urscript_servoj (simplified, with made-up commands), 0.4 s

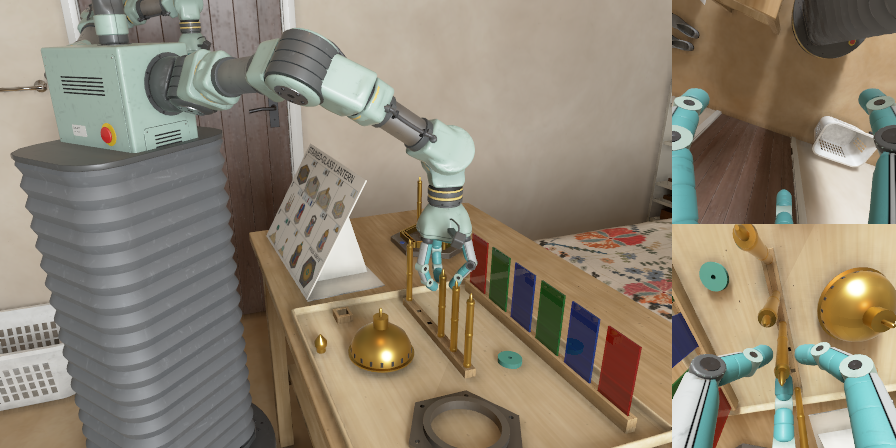R joints 63 113 -101 85 -91 65 30, 116 -722 921, 0 0 -100, -14 99 0, 25, tips 0 -21 147, 18 10 146, -17 10 146. L joints 117 43 -91 113 -106 121 -137, 410 189 1204, 0 0 -100, -98 -22 0, 142, tips 0 82 147, 71 -41 147, -71 -41 147. Torso joints 436. Base. Camera -714 -1067 1371, 77 53 -35, 56 -83 -4
right: servoj([1.0957, 1.9685, -1.7615, 1.4751, -1.5937, 1.1393, 0.5184])
right: rq_move(210)
right: set_thumb([0.000, -0.021, 0.147])
right: set_index([0.018, 0.010, 0.146])
right: set_middle([-0.017, 0.010, 0.146])
left: servoj([2.0455, 0.7484, -1.5953, 1.9797, -1.8491, 2.1033, -2.3849])
left: rq_move(0)
left: set_thumb([0.000, 0.082, 0.147])
left: set_index([0.071, -0.041, 0.147])
left: set_middle([-0.071, -0.041, 0.147])
set_torso([0.436])
set_base([0.000, 0.000, 0.0000])

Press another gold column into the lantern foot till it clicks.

right: rq_move(230)
right: set_thumb([0.000, -0.014, 0.147])
right: set_index([0.013, 0.008, 0.146])
right: set_middle([-0.012, 0.007, 0.146])
set_base([0.000, 0.000, 0.0001])
